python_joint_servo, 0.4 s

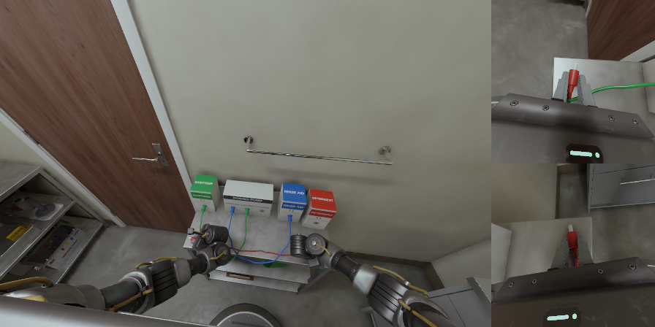R joints 23 19 -59 66 -36 -93 -15, 424 -313 18, 10 -66 -74, -99 -15 0, 17. L joints 19 5 -62 51 70 -79 -113, 440 294 18, 14 66 -74, 98 -20 0, 18. Torso joints 900. Base. Camera 131 9 879, 71 8 -70, 11 -99 0
right.servo_j([0.407, 0.332, -1.031, 1.160, -0.621, -1.622, -0.256])
right.gripper.move(0.017)
left.servo_j([0.331, 0.088, -1.086, 0.887, 1.224, -1.385, -1.976])
left.gripper.move(0.018)
torso.move(0.900)
base.move(0.000, 0.000, 0.000)

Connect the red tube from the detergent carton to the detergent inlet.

right.servo_j([0.360, 0.362, -0.941, 1.283, -0.671, -1.678, -0.290])
right.gripper.move(0.000)
left.servo_j([0.362, 0.163, -1.217, 1.024, 1.340, -1.522, -2.044])
left.gripper.move(0.000)
